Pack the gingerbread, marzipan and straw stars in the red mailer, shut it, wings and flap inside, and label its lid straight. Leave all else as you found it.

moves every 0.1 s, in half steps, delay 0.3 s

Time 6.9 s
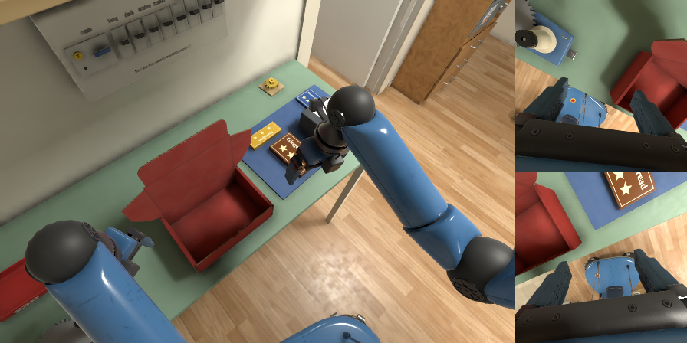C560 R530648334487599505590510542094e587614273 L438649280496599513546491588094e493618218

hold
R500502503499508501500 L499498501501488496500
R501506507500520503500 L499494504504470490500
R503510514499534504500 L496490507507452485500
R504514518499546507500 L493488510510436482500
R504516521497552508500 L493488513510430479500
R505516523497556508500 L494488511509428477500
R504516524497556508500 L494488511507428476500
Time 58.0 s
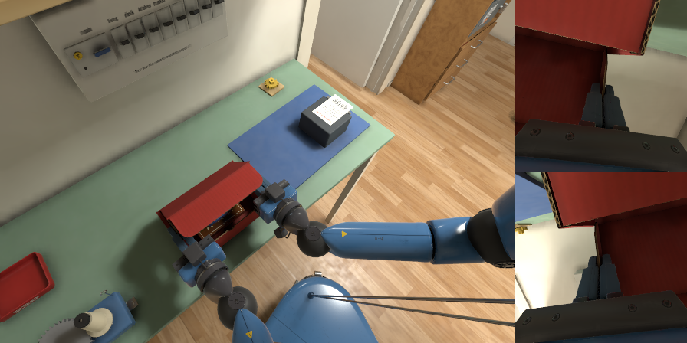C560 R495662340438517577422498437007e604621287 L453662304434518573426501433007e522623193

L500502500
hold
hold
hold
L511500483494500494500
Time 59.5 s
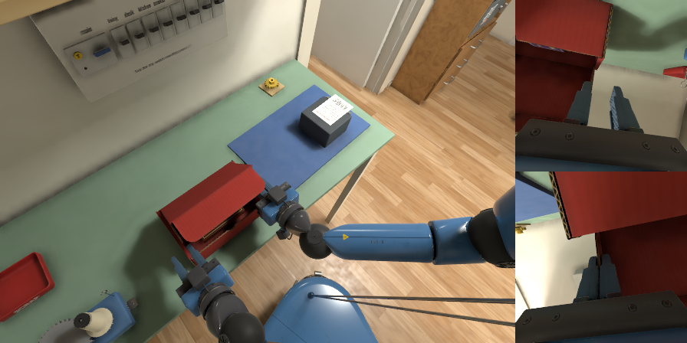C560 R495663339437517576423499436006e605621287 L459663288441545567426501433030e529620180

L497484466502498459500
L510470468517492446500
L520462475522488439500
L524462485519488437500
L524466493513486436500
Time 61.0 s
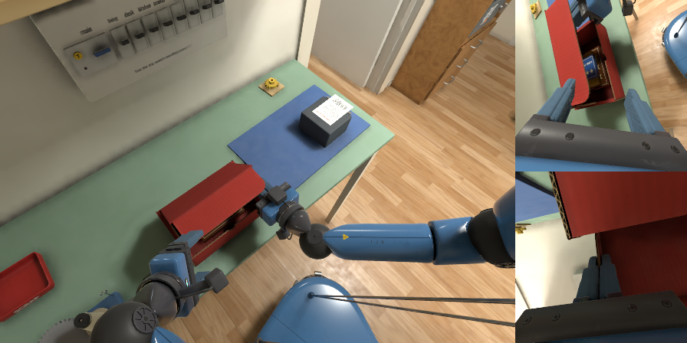C560 R495663339437517576423499436006e605621287 L473644287522578559521555419074e520624201

L536492591464476469500
L534494592465478476500
L530496591469478480500
L523498575475482486500
L516500554482488490500
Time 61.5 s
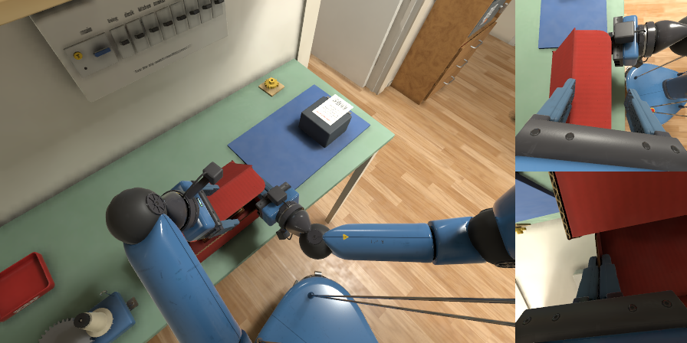C560 R495663339437517576423499436006e605621287 L484641311541583539555512417074e503620224

L510500530490494496500
hold
hold
hold
hold
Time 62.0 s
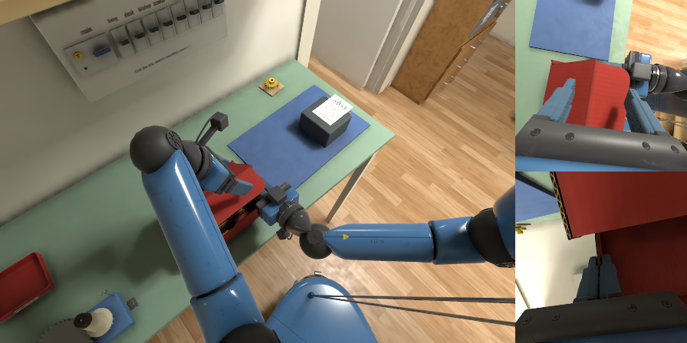C560 R495663339437517576423499436006e605621287 L489641326545585528564490424074e497613242

hold
L499500501
L496500501
hold
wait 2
L501510501494500494500
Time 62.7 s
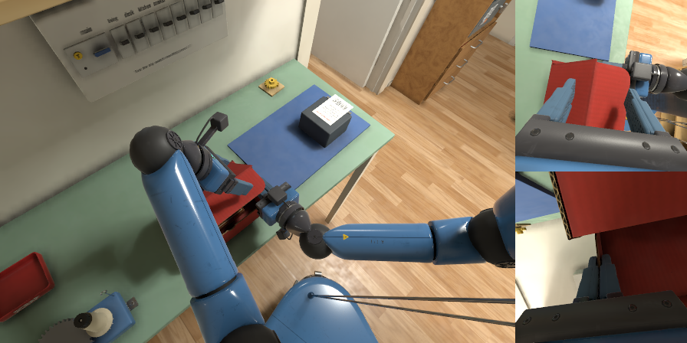C560 R495663339437517576423499436006e605621287 L488641326545585528564491424074e497613242

L501520501489500489500
L499526501483500486500
R499502501499500499524 L499530501482500484500
L499526501483498486500
R503502497 L500518500487498490500
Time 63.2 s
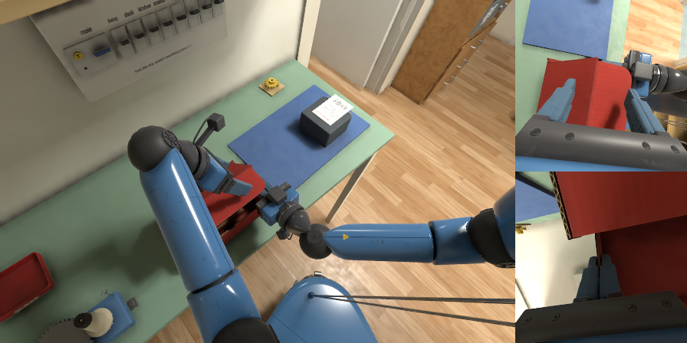C560 R495663339437517576423499436006e605621287 L488644327550583523564483425074e496612244

R519502482492500494500 L500510500
R539498465483500486500 L500504500499500499500
R564498465471500476500
R575502477461500469470
R555504499459502478500
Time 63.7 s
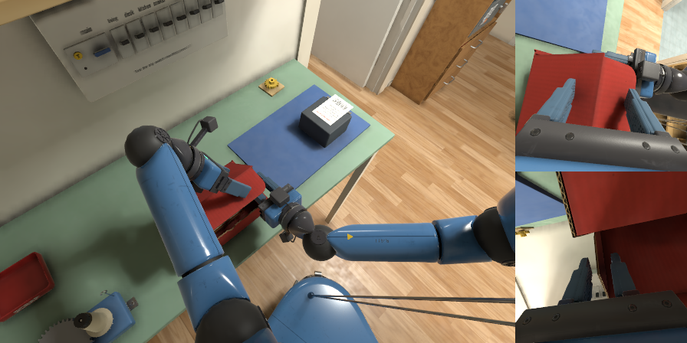C560 R498664336438523575423498436030e607620288 L488649327558580515562469428074e493608249

R528506523463504491500
R515508536467504498500 L499502499501500501500
R510508538466506503500 L500504497503500503500
R491510548459512518500 L500506497503500503500
R473512558453518532500 L501506499503500503500
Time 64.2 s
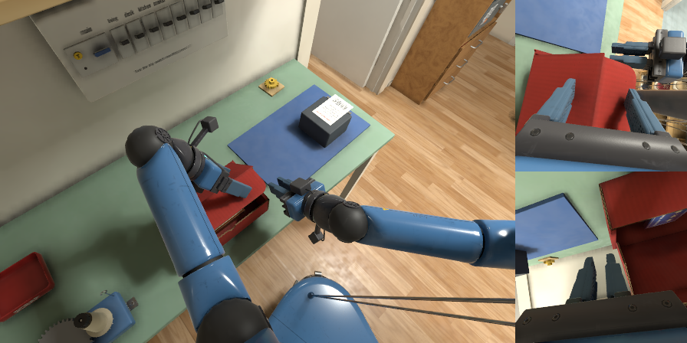C560 R512665336446557561421491439011e620615282 L488649327558580515562469428074e493608249

R463512565449522536500 L501508499504500504500
R460514565443524536500 L501510499507500504500
R460516559437526533500 L503510497508500506500
R460514553436528529500 L503510497507500507500
R460514545435530525500 L503512497507500507500
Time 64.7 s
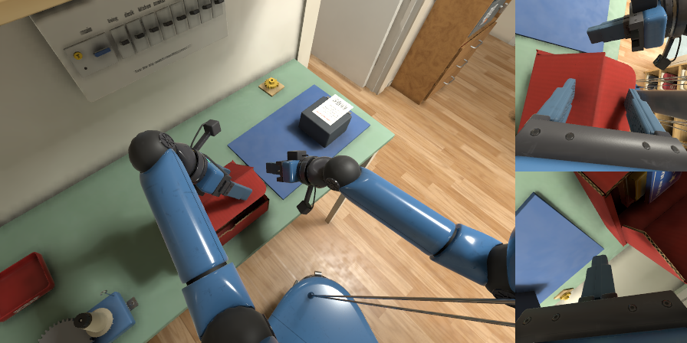C560 R507668351438566543421450464000e604620271 L488650326555582518563474427074e494610247

R460516539433530521500 L503512497508500509500
R460516534432530513500 L503512497508502509500
R460514528432530508500 L501512499508502506500
R462516521433530504500 L500512500508500506500
R462516515432532499500 L500514500510500507500
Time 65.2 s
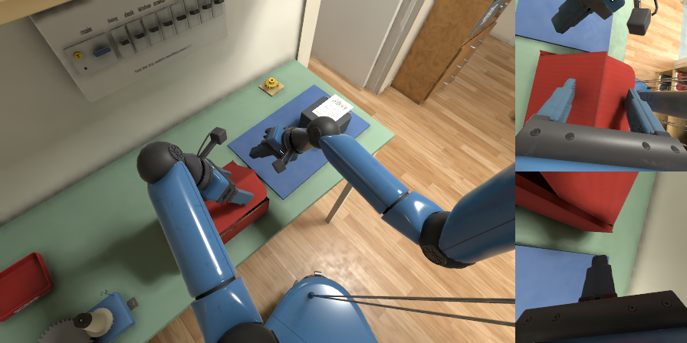C560 R495673364430569518436428526000e584624287 L489653326549584524564484425074e497613242

R462516507432534494500 L501512499507500507500
R463516500434534489500 L501510499506500506500
R462518490439532487500 L500510500506500506500
R459522481444530485500 L500508500504500504500
R468526473461522488500 L500508500504500501500
